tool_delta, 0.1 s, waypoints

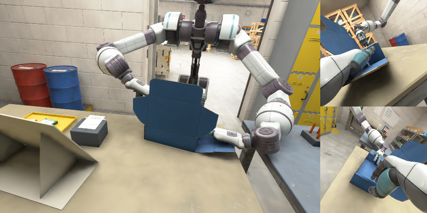R -37 387 734, 13 99 -6, 94 -14 -32, 24, tips 21 36 154, 30 80 155, 6 80 155. L 254 517 639, -46 86 23, 83 51 -24, 34, tips 72 -128 92, 37 -176 120, 7 -190 125. Base. Camera 498, 3 44 90, 100 -6 0

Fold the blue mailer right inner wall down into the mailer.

R498500502500500500499t500500500i500500500m500500500 L500507511496501499486t500500500i502502502m497507508 B500500500
